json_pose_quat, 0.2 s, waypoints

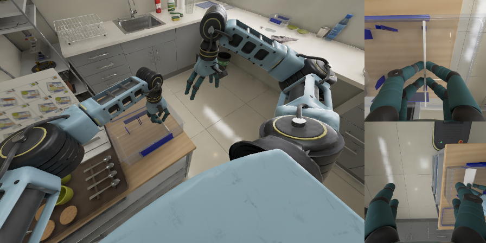R 399 -332 230, 0 0 -100, 0 100 0, 112, tips 19 -66 131, 19 66 131, -19 66 131, -19 -66 131. L 456 -137 97, 0 1 -100, 2 -100 -1, 0, tips 19 6 131, 19 -8 131, -19 -7 131, -19 7 131. Base. Camera 113 -42 578, 46 -30 -83, -55 -83 0
{"right": {"position": [0.399, -0.332, 0.230], "rotation": [0.001, 0.000, -1.000, -0.001], "gripper": 0.112, "thumb": [0.019, -0.066, 0.131], "index": [0.019, 0.066, 0.131], "middle": [-0.019, 0.066, 0.131], "ring": [-0.019, -0.066, 0.131]}, "left": {"position": [0.456, -0.137, 0.097], "rotation": [0.004, -1.000, -0.010, 0.001], "gripper": 0.000, "thumb": [0.019, 0.006, 0.131], "index": [0.019, -0.008, 0.131], "middle": [-0.019, -0.007, 0.131], "ring": [-0.019, 0.007, 0.131]}, "base": [0.000, 0.000, 0.000]}

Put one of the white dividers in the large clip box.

{"right": {"rotation": [0.000, 0.000, -1.000, 0.000]}, "left": {"position": [0.457, -0.136, 0.069], "rotation": [0.004, -1.000, -0.010, 0.000], "thumb": [0.019, -0.003, 0.126], "index": [0.019, 0.008, 0.122], "middle": [-0.019, 0.008, 0.123], "ring": [-0.019, -0.008, 0.123]}}
